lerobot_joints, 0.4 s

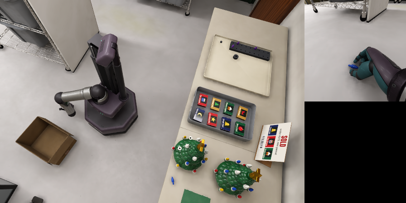R joints 53 109 0 66 57 -49 47, 267 -465 15, 35 -51 -79, -82 -57 0, 14, tips 15 26 124, 15 68 125, 7 43 74, -10 40 66, -21 39 60. Torso joints 216. Base. Camera 392 688 1953, -36 -20 -91, -58 81 5
{"j1.pos": 52.7, "j2.pos": 108.9, "j3.pos": 0.5, "j4.pos": 66.1, "j5.pos": 56.7, "j6.pos": -48.5, "j7.pos": 47.1, "grip.pos": 15, "thumb_x.pos": 15.3, "thumb_y.pos": 26.4, "thumb_z.pos": 124.4, "index_x.pos": 15.2, "index_y.pos": 67.5, "index_z.pos": 125.5, "middle_x.pos": 6.5, "middle_y.pos": 43.2, "middle_z.pos": 74.3, "ring_x.pos": -9.6, "ring_y.pos": 40.0, "ring_z.pos": 65.9, "little_x.pos": -21.0, "little_y.pos": 39.2, "little_z.pos": 59.7, "t1.pos": 216.1, "forward.pos": 0.0, "left.pos": 0.0, "turn_left.pos": 0.0}

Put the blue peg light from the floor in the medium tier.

{"j1.pos": 52.7, "j2.pos": 109.0, "j3.pos": 0.5, "j4.pos": 66.0, "j5.pos": 56.7, "j6.pos": -48.5, "j7.pos": 47.1, "grip.pos": 6, "thumb_x.pos": 14.3, "thumb_y.pos": 32.4, "thumb_z.pos": 124.5, "index_x.pos": 15.2, "index_y.pos": 61.6, "index_z.pos": 125.5, "middle_x.pos": 6.5, "middle_y.pos": 43.2, "middle_z.pos": 74.3, "ring_x.pos": -9.6, "ring_y.pos": 39.9, "ring_z.pos": 65.8, "little_x.pos": -21.0, "little_y.pos": 39.2, "little_z.pos": 59.3, "t1.pos": 216.1, "forward.pos": -0.1, "left.pos": -0.1, "turn_left.pos": 0.0}
